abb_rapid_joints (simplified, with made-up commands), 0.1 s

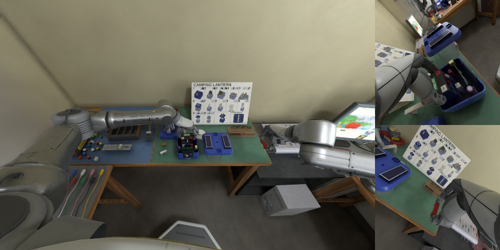R joints 48 86 -73 135 33 -51 72, 541 -312 183, 0 0 -100, 98 20 0, 22, tips 14 24 134, 17 76 136, 7 49 68, -12 47 60. L joints 57 48 -70 107 78 -48 -13, 596 77 96, -1 1 -100, -21 98 1, 64, tips 12 -10 134, 26 -90 135, 7 -91 135, -11 -47 60. Torso joints 786. Base. Head 8 46. Camera 136 10 683, 69 10 -72, 14 -99 0
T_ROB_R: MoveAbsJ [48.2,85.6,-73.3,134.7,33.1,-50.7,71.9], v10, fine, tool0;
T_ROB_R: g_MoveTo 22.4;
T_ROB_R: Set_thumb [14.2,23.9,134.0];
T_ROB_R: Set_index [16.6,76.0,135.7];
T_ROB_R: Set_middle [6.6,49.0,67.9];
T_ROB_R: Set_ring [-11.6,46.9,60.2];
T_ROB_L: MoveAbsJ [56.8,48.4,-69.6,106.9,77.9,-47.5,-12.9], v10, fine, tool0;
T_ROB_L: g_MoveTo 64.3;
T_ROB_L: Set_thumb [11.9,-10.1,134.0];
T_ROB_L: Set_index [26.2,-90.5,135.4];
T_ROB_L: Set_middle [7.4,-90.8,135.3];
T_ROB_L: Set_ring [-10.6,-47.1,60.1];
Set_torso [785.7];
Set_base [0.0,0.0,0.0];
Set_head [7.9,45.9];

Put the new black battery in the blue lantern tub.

T_ROB_R: g_MoveTo 7.6;
T_ROB_R: Set_thumb [13.2,35.9,132.0];
T_ROB_R: Set_index [17.8,64.1,133.0];
T_ROB_R: Set_middle [6.6,49.1,67.9];
T_ROB_R: Set_ring [-11.1,46.2,60.5];
T_ROB_L: MoveAbsJ [56.0,47.7,-70.0,105.9,77.2,-46.9,-13.5], v60, fine, tool0;
T_ROB_L: g_MoveTo 49.5;
T_ROB_L: Set_thumb [11.0,-37.2,130.0];
T_ROB_L: Set_index [24.7,-77.0,134.3];
T_ROB_L: Set_middle [6.3,-77.7,133.3];
T_ROB_L: Set_ring [-10.6,-46.4,60.2];
